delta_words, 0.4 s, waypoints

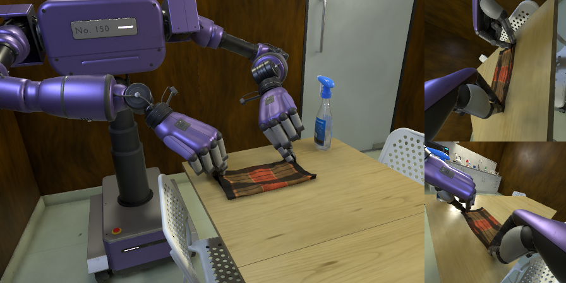R -12 494 907, 32 93 17, 77 -15 -62, 0, tips 27 68 217, 29 95 219, 12 78 110, -18 75 99, -39 73 89. L 244 495 989, 43 86 -29, 34 14 93, 0, tips 24 -71 218, 29 -94 221, 11 -78 110, -17 -75 98, -39 -73 89. Camera 1272, -2 40 92, 100 6 0

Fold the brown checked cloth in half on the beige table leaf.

R down 1 open 19t500480501i498519500m499497513r501496512l502495509 L near 1 tipaway 0 open 20t502523499i498479498m500502518r500504516l502504514
